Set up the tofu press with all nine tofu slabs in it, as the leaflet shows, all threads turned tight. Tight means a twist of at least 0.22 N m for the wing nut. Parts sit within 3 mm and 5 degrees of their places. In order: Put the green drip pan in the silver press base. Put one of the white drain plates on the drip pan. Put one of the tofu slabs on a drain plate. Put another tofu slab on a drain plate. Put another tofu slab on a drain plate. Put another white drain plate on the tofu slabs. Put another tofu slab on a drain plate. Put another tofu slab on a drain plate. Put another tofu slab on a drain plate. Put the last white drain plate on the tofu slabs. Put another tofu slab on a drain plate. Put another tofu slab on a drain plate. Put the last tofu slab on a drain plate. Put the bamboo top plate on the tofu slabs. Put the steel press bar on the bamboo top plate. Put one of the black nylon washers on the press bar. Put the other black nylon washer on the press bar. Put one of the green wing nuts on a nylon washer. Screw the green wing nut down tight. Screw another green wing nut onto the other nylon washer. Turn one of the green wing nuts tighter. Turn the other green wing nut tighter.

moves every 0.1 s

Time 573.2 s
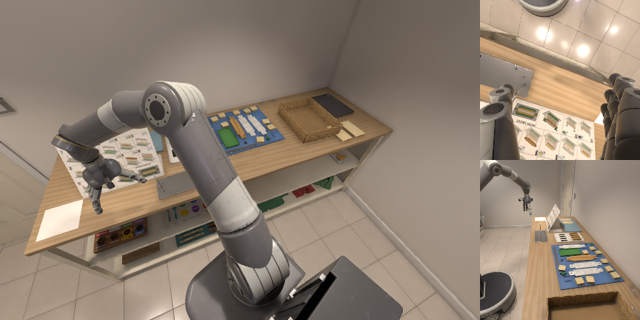C548 R378663354500600500424500434153t500408676i530590678m500590678r470590678e466555335 E459548

hold
E509501
E533505
E567510
E600514
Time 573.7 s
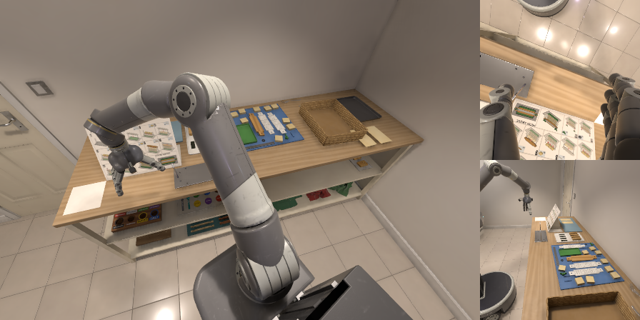C549 R400663373500600500414500448153t500408676i530590678m500590678r470590678e485555339 E469549

E622517
E631518
E623518
E601514
E566509
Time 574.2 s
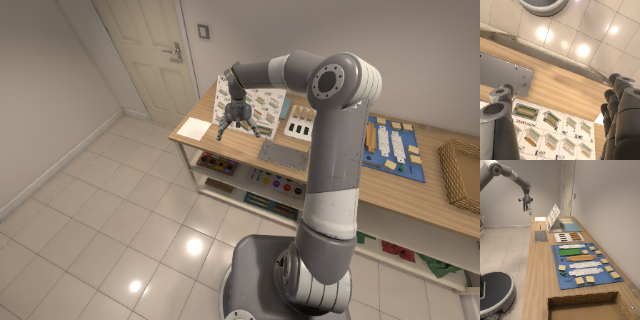C555 R505661405500600500400500510153t500408676i530590678m500590678r470590678e552553328 E506554

hold
hold
hold
hold
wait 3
B500500497
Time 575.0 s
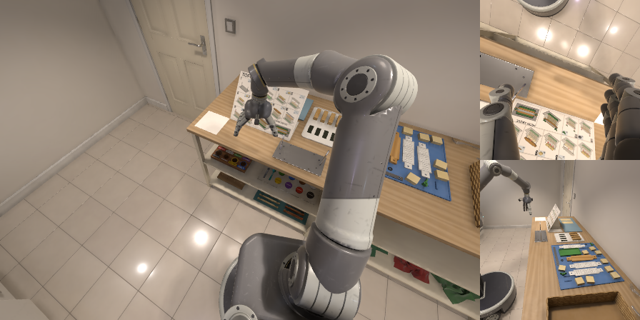C555 R519661404500600500402500517153t500408676i530590678m500590678r470590678e560553323 E510555

B500500491
B500500482
B500500474
R502500500 B500500466
B500500458
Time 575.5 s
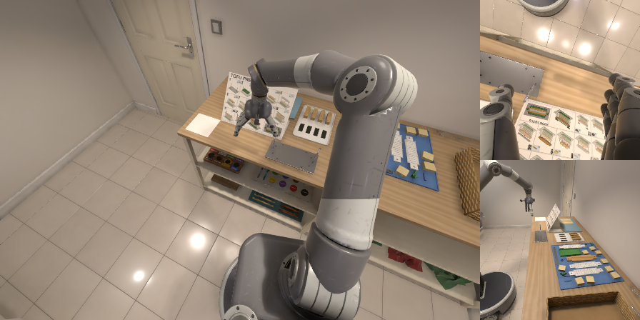C555 R519661404500600500402500517153t500408676i530590678m500590678r470590678e560553323 E510555

B500500451
R501500500 B500500445
B500500439
B500500434
R501500500 B500500429
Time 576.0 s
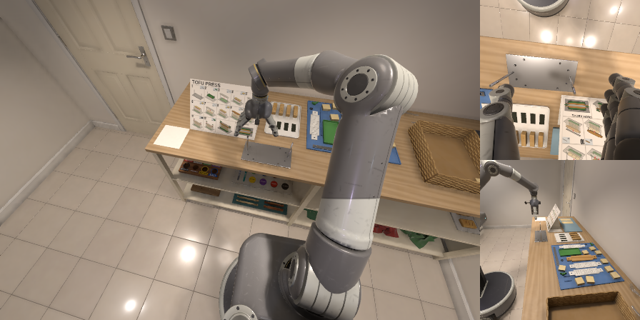C555 R519661404500600500402500517153t500408676i530590678m500590678r470590678e560553323 E510555

B500500425
R501499500 B500500422
B500500420
B500500419
B500500418
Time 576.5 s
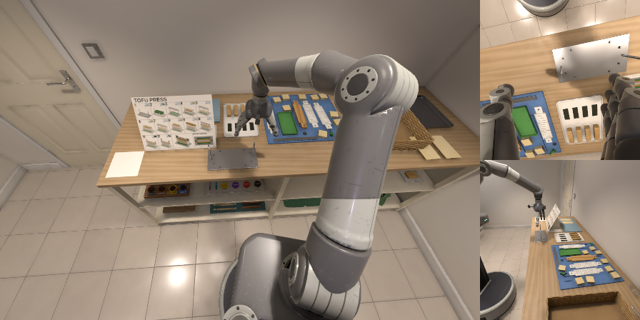C555 R519661405500600500402500517153t500408676i530590678m500590678r470590678e560553323 E510555

B500500419
B500500420
B500500422
B500500425
B500500430
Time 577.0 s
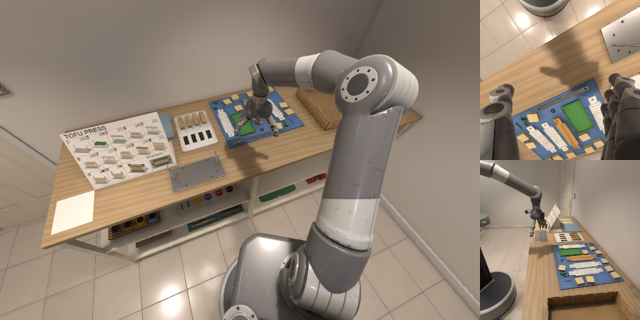C555 R519661405500600500402500517153t500408676i530590678m500590678r470590678e560553323 E510555

B500500434
B500500439
B500500445
R499500500 B500500452
B500500459
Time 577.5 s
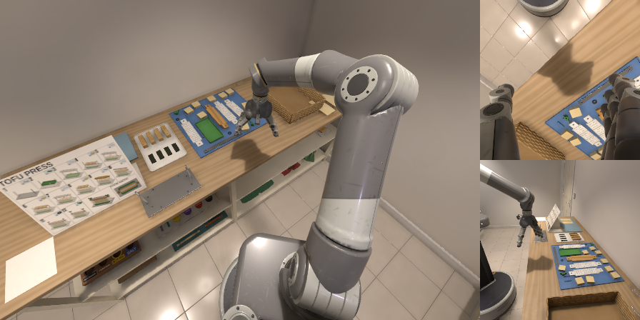C555 R519661405500600500402500517153t500408676i530590678m500590678r470590678e560553323 E510555

B500500466
R499500499 B500500474
B500500482
R498500500 B500500491
B502500498
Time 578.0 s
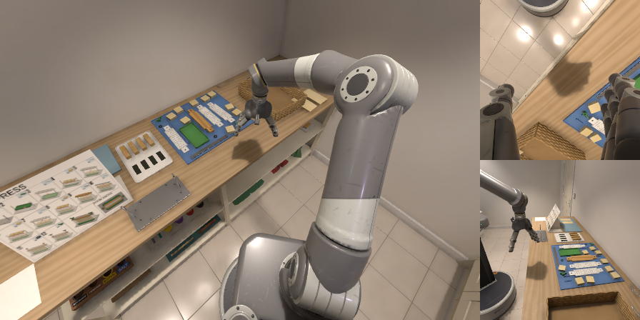C555 R519661405500600500402500517153t500408676i530590678m500590678r470590678e560553323 E510555

B509500500
B519500500
B528500501
B537500501
R500500500 B545500500
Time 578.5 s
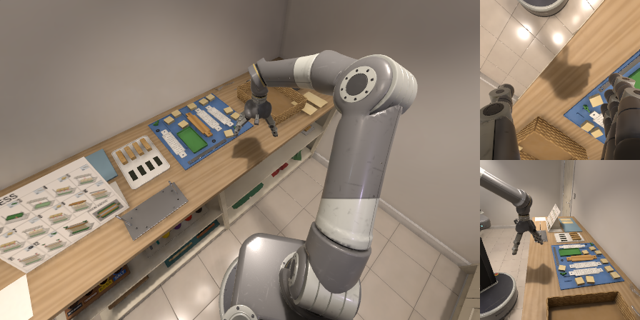C555 R519661405500600500402500517153t500408676i530590678m500590678r470590678e560553324 E510555

B552500500
B558500500
B563500500
B566500500
B568500500
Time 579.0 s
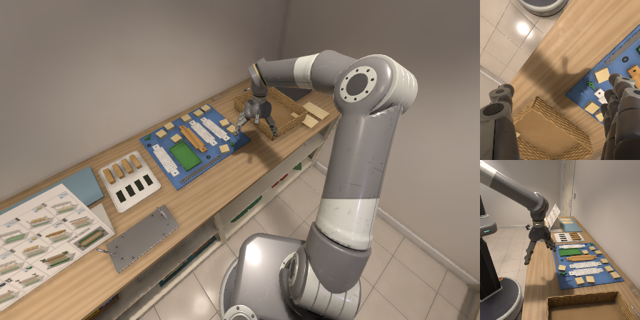C555 R519661404500600500402500517153t500408676i530590678m500590678r470590678e560553323 E510555

B568500500
B566500500
B564500500
B560500500
B554500500
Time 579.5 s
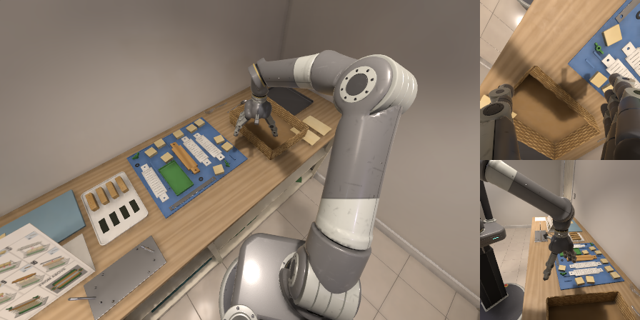C555 R518661404500600500402500517153t500408676i530590678m500590678r470590678e560553323 E510555

B547500500
B540500500
B531500500
B522500500
B512500500
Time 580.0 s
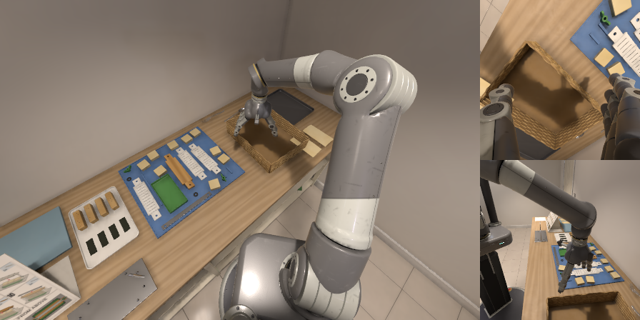C555 R518661404500600500402500517153t500408676i530590678m500590678r470590678e559553323 E510555

B503500502
B500500509
B500500520
B501500532
B502500542
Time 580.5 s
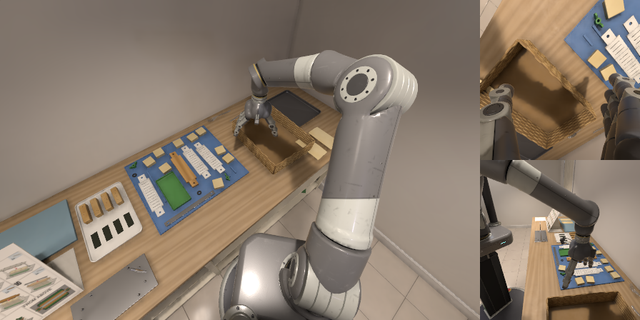C555 R519661404500600500402500517153t500408676i530590678m500590678r470590678e560553323 E510555

R498499499 B503500551
B503500559
R499500500 B503500566
B503500571
R499500500 B503500575
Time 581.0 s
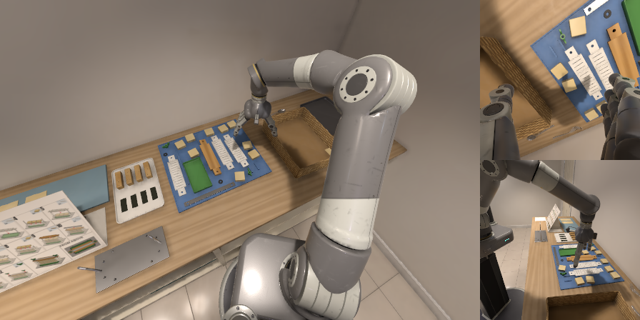C555 R518661404500600500402500517153t500408676i530590678m500590678r470590678e559553323 E510555

B503500578
B504500578
B504500577
B504500575
B503500570
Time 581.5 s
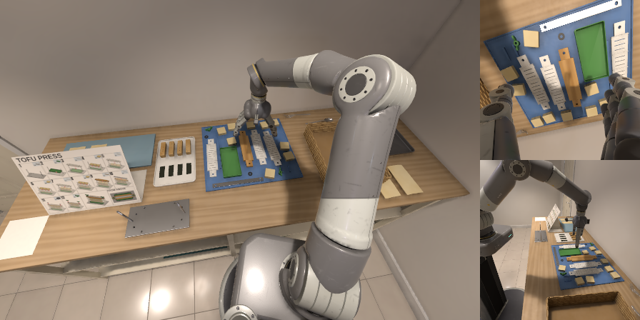C555 R518661404500600500402500517153t500408676i530590678m500590678r470590678e559553323 E510555

B503500564
B503500556
B502500548
R502500500 B502500538
B502500528
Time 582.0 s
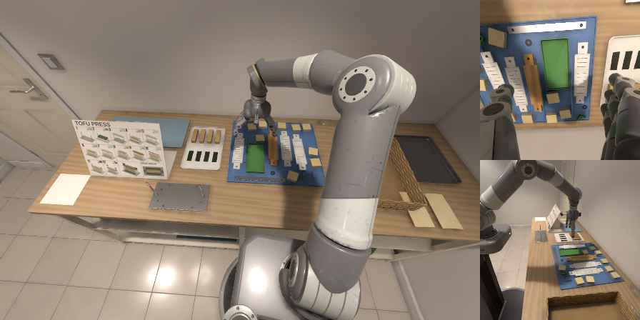C555 R518661404500600500402500517153t500408676i530590678m500590678r470590678e559553324 E510555

B501500517
R502500500
hold
hold
hold
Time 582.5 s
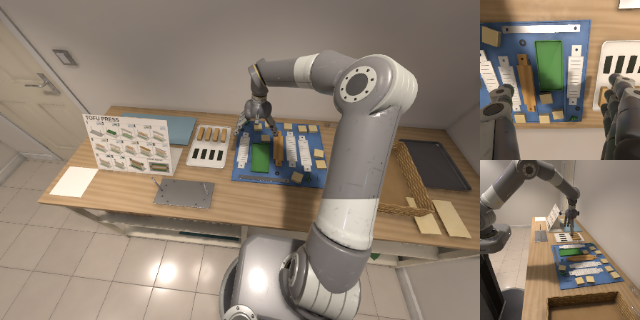C555 R519661404500600500402500517153t500408676i530590678m500590678r470590678e559553323 E510555

hold
R500498500
R500487500
R500477500500503500500t500504500i500496500m500496500r500496500
R501484499500514500500t500512500i500488500m500488500r500488500
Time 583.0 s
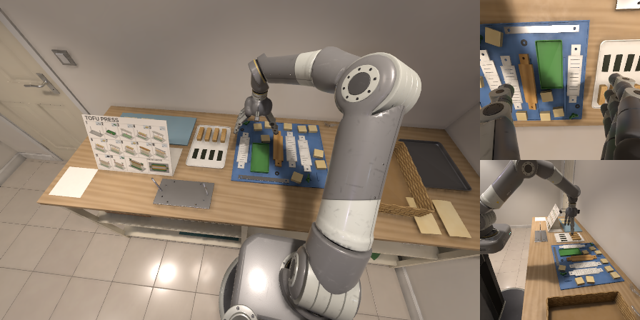C555 R519656404500600500402500519153t500408676i530589678m500589678r470589678e559551321 E510555

R503499499500526500500
R504510499500533500500t500510499i500489499m500489499r500489499
R504513499500535500500t500508499i500490499m500490499r500490499
R503514499500535500500t500507500i500489500m500489500r500489500
R504515499500534500500t500506500i500495500m500495500r500495500
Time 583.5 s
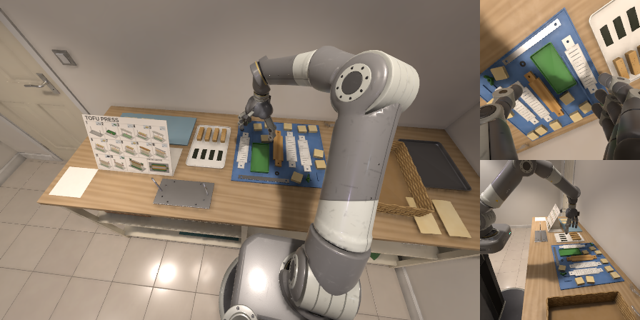C555 R520660404500600500430500571124t500424676i530571678m500571678r470571678e556550321 E510555

R504516499500534500500t500507500i500494500m500494500r500494500
R504515499500535500500t500507500
R503515499500535500500t500499500i500497500m500497500r500497500e497502503
R504515499500535500500t500508501i500493501m500493501r500493501
R504515499501534500500t500503499i500499500m500499500r500499500
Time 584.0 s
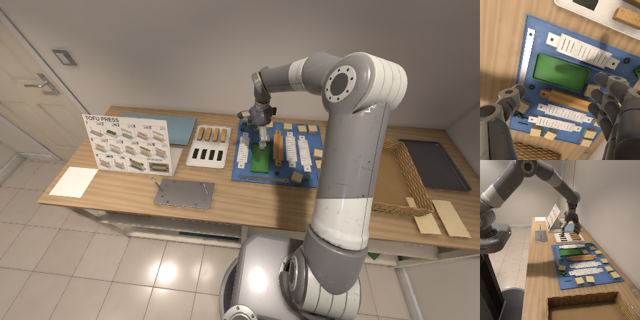C555 R522668404500600499489501599113t500429677i530565678m500565678r470565678e553551323 E510555

R503515499501534500500t500501499i500499500m500499500r500499500
R503514499500535500500t500508500i500497500m500497500r500497500
R504515499500535500500t500501500i500501500m500501500r500501500
R504515499501534500500t500501500
R503514499501534500500
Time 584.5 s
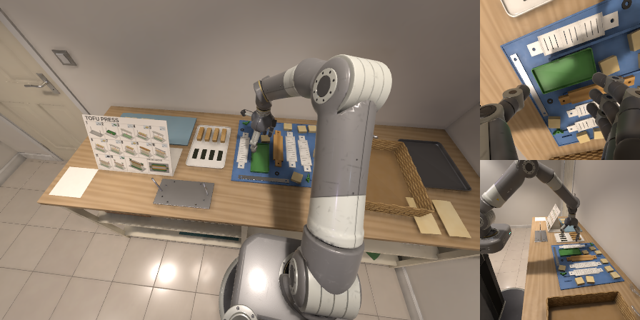C555 R524677403500600500553500585105t500435676i530563678m500563678r470563678e548552325 E510555

R503514499500535500500
R504515499500535500500
R504515499500535500500e494505504
R504515499501534500500
R504515499501534500500
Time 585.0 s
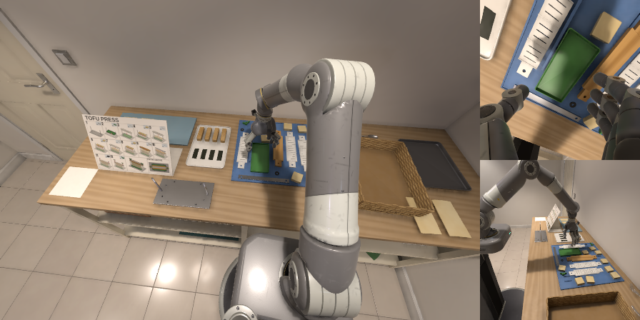C555 R526685403500600500594500533107t500434676i530564678m500564678r470564678e543555327 E510555

R503514499500533500500
R502511499500527500500
R502507500500519500500
R502504500500509500500
hold
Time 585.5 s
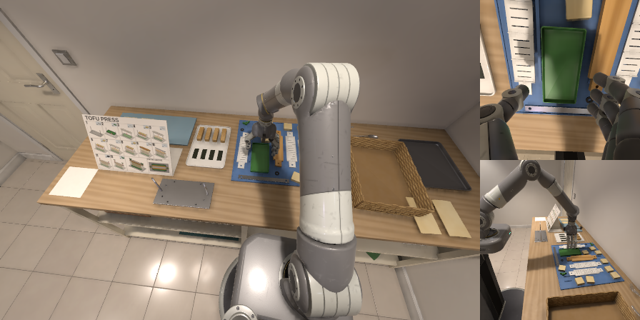C555 R528690402500600499600500490107t500434676i530564678m500564678r470564678e540557329 E510555

hold
hold
R499507499
R499515500
R500519500
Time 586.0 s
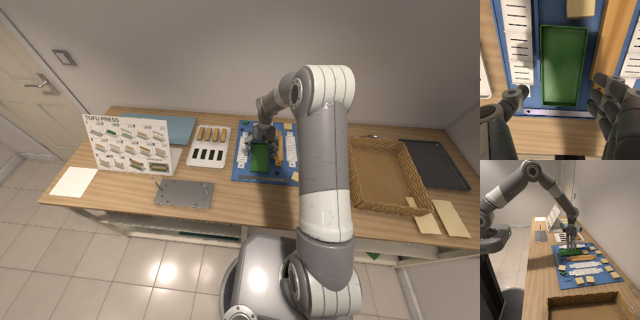C555 R527695402500600499600500491107t500434676i530564678m500564678r470564678e539558330 E510555

R500518501
R500518500
R500518500
R500519500
R500518500
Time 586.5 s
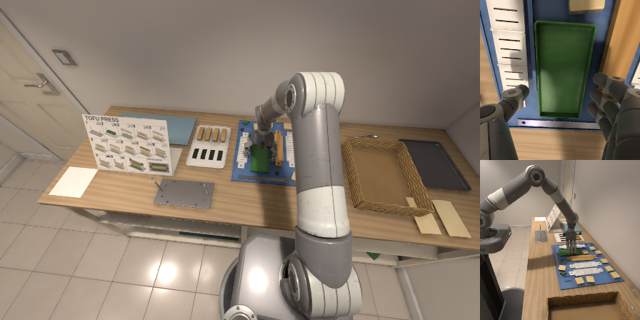C555 R527705403500600499600500491107t500434676i530564678m500564678r470564678e539564334 E510555

R500516499
R500513500
R501510500
R501508500
R500504500
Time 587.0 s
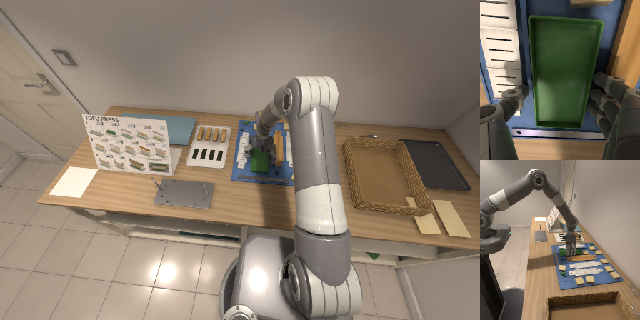C555 R528711402500600499600500491107t500434676i530564678m500564678r470564678e538569337 E510555

hold
hold
Rt500504500i500496500m500496500r500496500
Rt500511500i500489500m500489500r500489500
Rt500503500i500499500m500499500r500499500
R500500500t500506500i500498500m500499500r500499500
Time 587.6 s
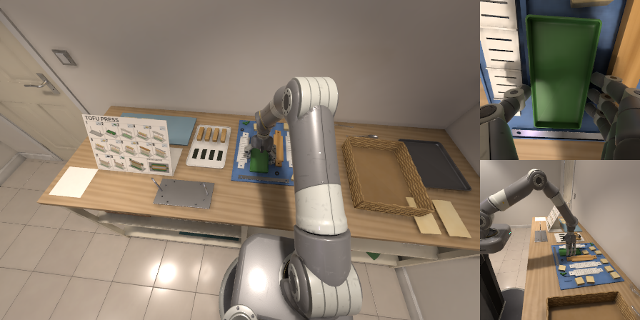C555 R527711402500600500600500491098t500438676i530560678m500560678r470559678e538569337 E510555

Rt500507500i500499500m500499500r500499500
hold
Rt500507500i500496500m500496500r500496500
Rt500508500i500495500m500495500r500495500
hold
Ri500495500
R500498500
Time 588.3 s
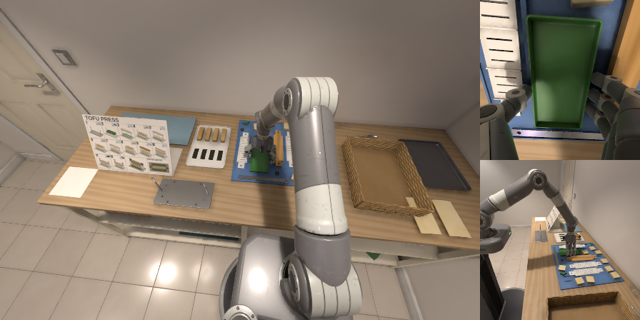C555 R527711403500600500600500491096t500440676i530559678m500559678r470559678e538569337 E510555

R500486500e503491495
R499474499e503483489
R491473497501494500500e499483488
R481480493500487500500e496487490
R475487491499483499500
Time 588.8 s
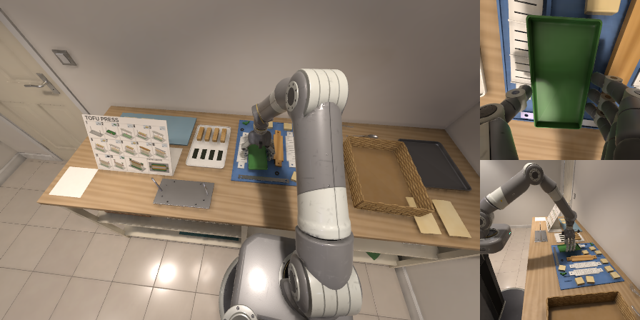C555 R522700401500600500600500503096t500440676i530559678m500559678r470559678e538562333 E510555

R474491491500481499500
R474494490500481500500
R474494491500482501500
R474494491499482500500
R474494491499482500500
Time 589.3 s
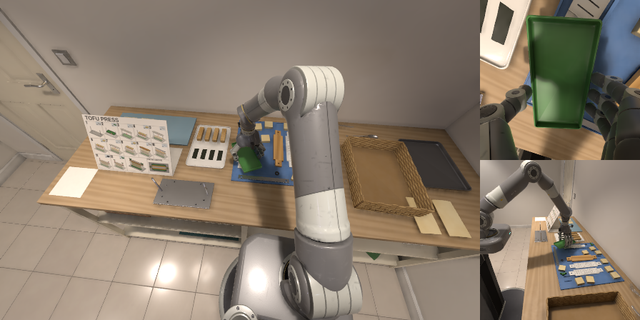C555 R507697395500600500592500538096t500440676i530559678m500559678r470559678e534559330 E510555

R474494491500482500500
R474493490500481500500
R474493490500481500500
R473494491500482501500
R474494491500482500500
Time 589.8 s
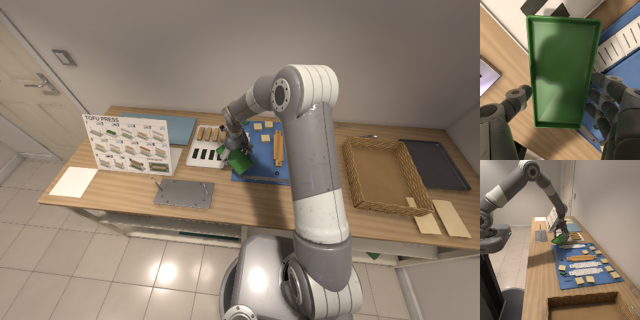C555 R493694390500600500573500568096t500440676i530559678m500559678r470559678e530557328 E510555

R474494490499482500500
R473494490499482500500
R471494489500482501500
R466494487500482500500e491500498
R461494484500482500500
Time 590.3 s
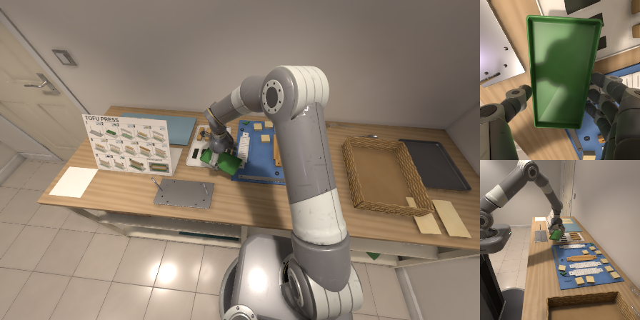C555 R476690384500600500545500589096t500440676i530559678m500559678r470559678e525557327 E510555

R456496482500482500500
R452496480500484500500
R450497478500486500500
R451498478500487500500
R451499478500488501500
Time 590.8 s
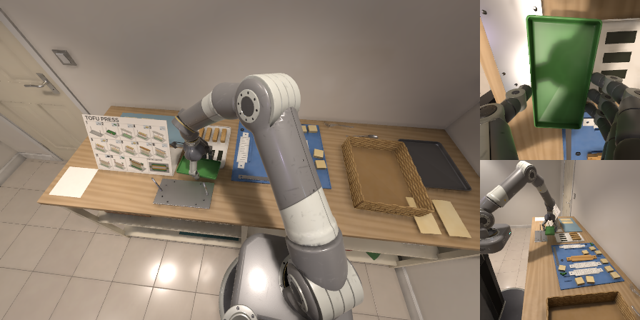C555 R450689373501600500518500598096t500440676i530559678m500559678r470559678e513560325 E510555

R454499478500490501500
R463500481500494501500
R474502485500497500500
R487501492
hold
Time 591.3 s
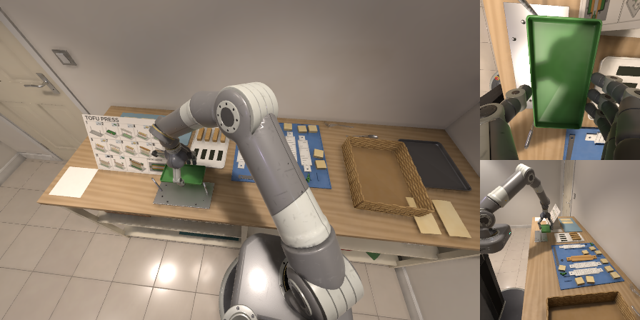C555 R435689365501600500509500600096t500440676i530559678m500559678r470559678e503563322 E510555

hold
R501500500500500501500
hold
hold
R500508492
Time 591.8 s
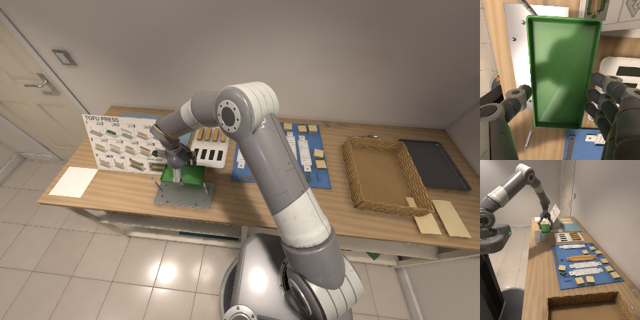C555 R435690365500600500509500600096t500440676i530559678m500559678r470559678e503563322 E510555

R499517484e496504501
R497524478e493506501
R497527476e490507499
R498527477e489507499
R498524480e490507499
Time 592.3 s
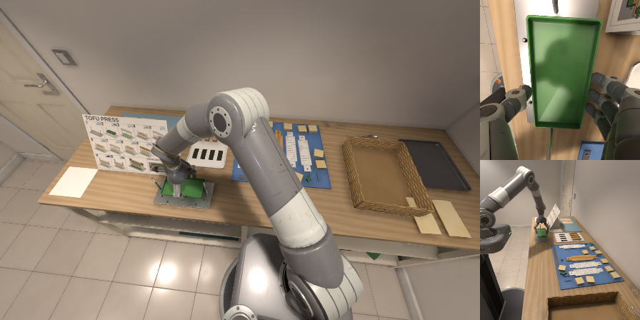C555 R433704353500600500509500600096t500440676i530559678m500559678r470559678e499566322 E510555

R499519488e492508501
R499514495t500506500i500497500m500497500r500497500
R500508499t500502500i500499500m500499500r500499500
R501504500t500499500i500501500m500501500r500501500
R501501500t500498500i500502500m500502500r500502500
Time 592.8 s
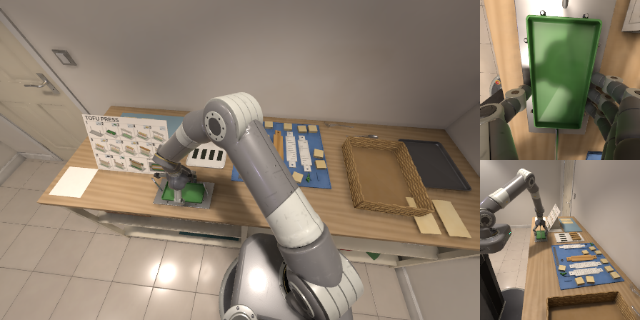C555 R433710351500600500509500600098t500439676i530560678m500560678r470560678e496569323 E510555

Rt500497500i500504500m500504500r500504500
Rt500497500
Rt500497500
R500497500
R500486500
R498473499t500496500i500503500m500503500r500503500
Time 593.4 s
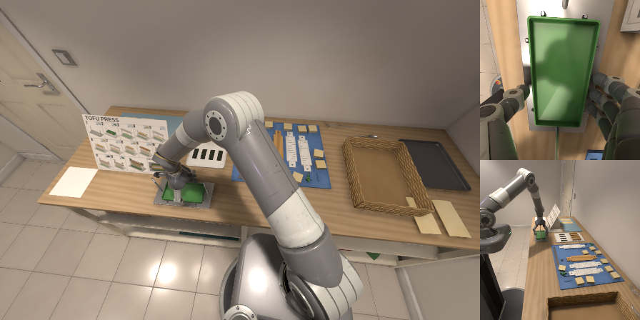C555 R433707351500600500509500600105t500435676i530563678m500563678r470563678e497568322 E510555

R487464496t500488500i500511500m500511500r500512500
R475461494t500487500i500512500m500512500r500512500
R467461492
R466464491
R471470493
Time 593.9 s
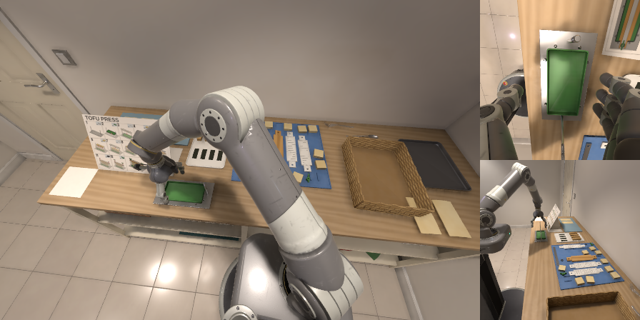C555 R420687348500600500509500600128t500423676i530575678m500575678r470575678e495561315 E510555

R480478495
R490489498
R497497499
hold
hold
Ri500503500m500501500r500503500
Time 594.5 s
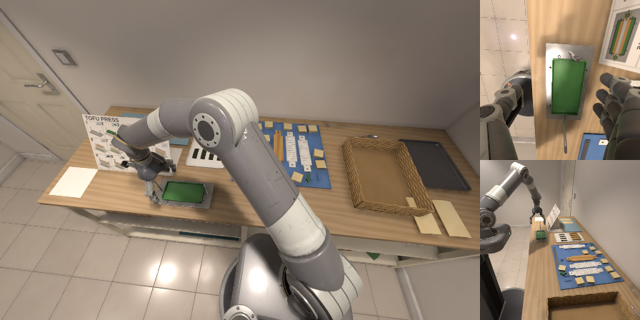C555 R414681346500600500509500600130t500422676i530575678m500575678r470575678e493561313 E510555

Rt500495501i500516497m500505501r500516497
Rt500491501i500528492m500510500r500534490
Rt500491501i500540483m500513500r500536487
Rt500491500i500535482m500510500r500533483
Rt500493499i500523485m500506500r500519487
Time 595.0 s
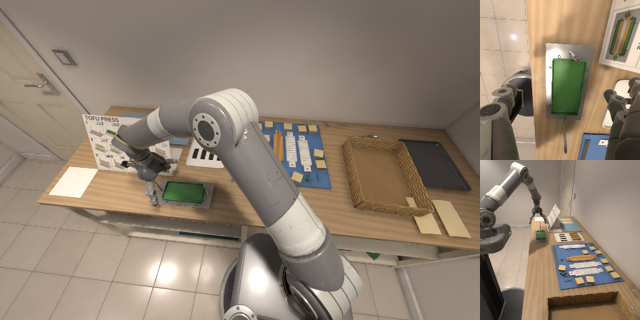C555 R414681346500600500509500600153t500411677i530620661m500590678r470617663e493561313 E510555

Rr500511491
Ri500502498
hold
R505501504500503500500t500508500m500491500
R515503512500508500500t500512500m500488500
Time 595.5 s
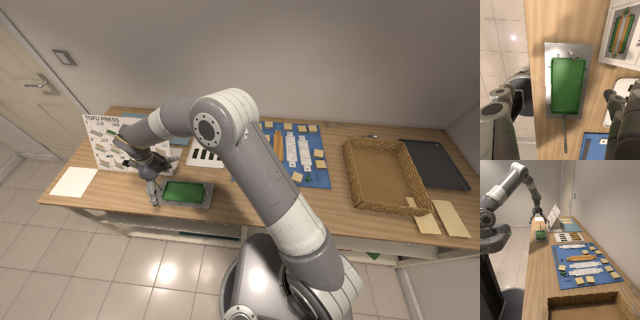C555 R416682347500600500512500599151t500412677i530621660m500586679r470624657e493561314 E510555

R526505521500513500500
R533507527500516500500t500509499m500490499e517497511
R536509530500518500500t500508499m500490499
R537509531500519500500t500507500m500489500
R537508530500519500500t500507500m500489500
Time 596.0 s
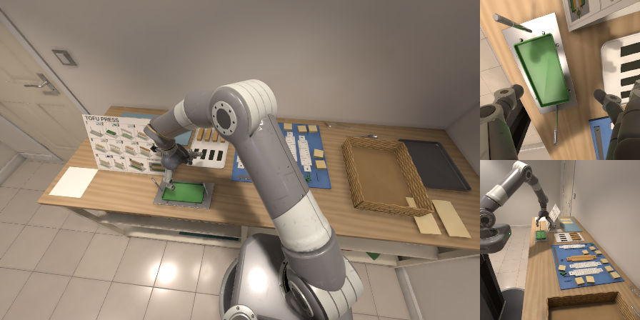C555 R434686363500600500544500590121t500425676i530622660m500569678r470625657e501560318 E510555

R537508530500518500500t500507500m500488500
R538509530500518500500t500507500m500488500
R538509531501518500500t500507500m500488500
R537508530501519500500t500508500m500488500
R537508530500519500500t500509499m500488497
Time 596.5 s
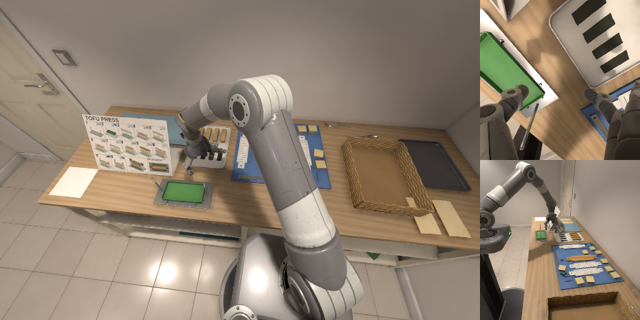C555 R455691379500600500573500569093t500435676i530622660m500551678r470625657e509560324 E510555

R538509531500518500500t500509500m500488492
R537509531500518500500t500510500m500488487
R537509530500519499500t500510500m500495492e514510513
R537508530500519499500t500510500m500497494
R538509530500518500500t500510497
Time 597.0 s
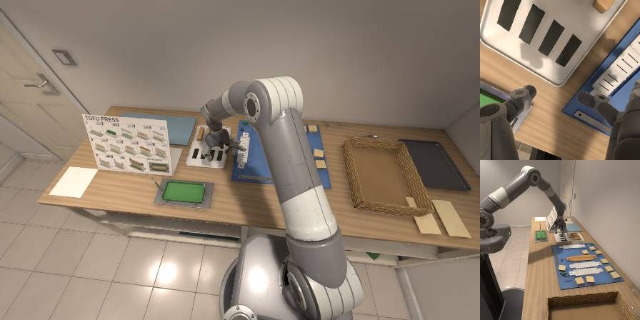C555 R475696396500600499592500539067t500448676i530622660m500538666r470625657e517565330 E510555

R537509531501518500500t500512490
R537509531501519500500t500511489
R536508530501519500500t500503500i500502498m500496498r500498502
R537508530500518500500t500498502i500503497m500500499r500501500
R537509530500518500500t500501495m500501500
